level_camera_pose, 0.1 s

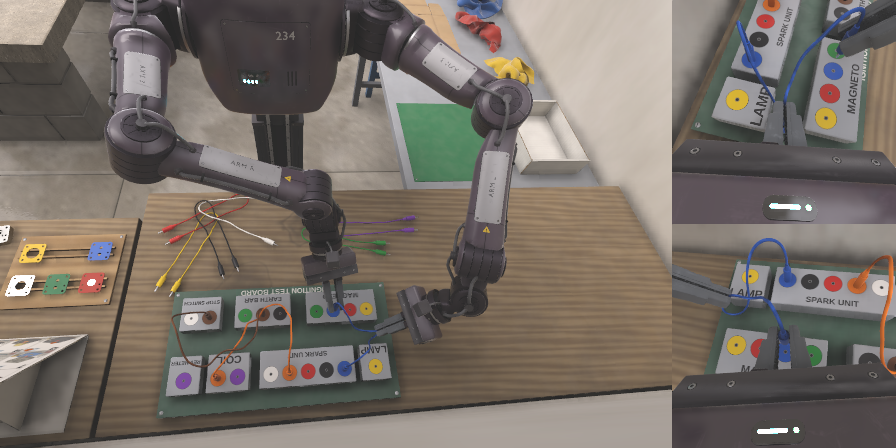R 65 751 223, 20 71 -68, -96 0 -29, 12. L 171 774 177, -69 70 -18, -25 0 97, 2. Base. Camera 1722, 8 87 49, 100 -9 0
R516688306520571432404500471012 L543694294431570482475500597002 B500500500

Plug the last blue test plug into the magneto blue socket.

R516689307520571432404500471000 L543694294431570482475500597018
